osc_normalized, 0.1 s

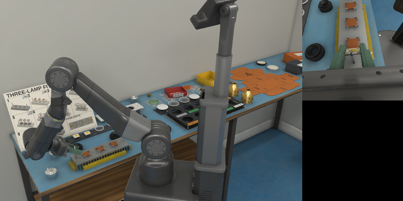R 444 -89 83, -57 -57 -59, -71 71 0, 29. Base. Camera -124 1055 975, 17 -87 -46, -98 -19 -1

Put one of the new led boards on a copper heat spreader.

[-0.033, -0.031, 0.001, 0.000, 0.000, 0.000, 0.53, 0.000, 0.000, 0.000]
